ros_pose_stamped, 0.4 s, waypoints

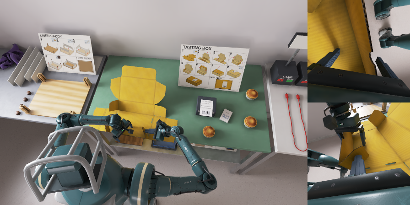R 382 -132 64, 6 89 -44, 100 -7 0, 0. L 368 21 12, 4 -3 -100, -86 51 -5, 109. Base. Camera -50 -359 1220, 48 16 -86, 17 -98 -9
right_pose: {position: {x: 0.3820, y: -0.1322, z: 0.0639}, orientation: {x: -0.620, y: -0.580, z: -0.386, w: 0.360}}
right_gripper: {position: 0.0000}
left_pose: {position: {x: 0.3677, y: 0.0206, z: 0.0119}, orientation: {x: -0.493, y: 0.870, z: -0.022, w: 0.010}}
left_gripper: {position: 0.1091}
base: {forward: 0.0000, left: 0.0000, turn_left: 0.000}

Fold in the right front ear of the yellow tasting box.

right_pose: {position: {x: 0.4009, y: -0.1536, z: 0.0715}, orientation: {x: -0.630, y: -0.598, z: -0.359, w: 0.342}}
left_pose: {position: {x: 0.3672, y: 0.0215, z: 0.0018}, orientation: {x: -0.493, y: 0.870, z: -0.003, w: -0.002}}
left_gripper: {position: 0.1099}
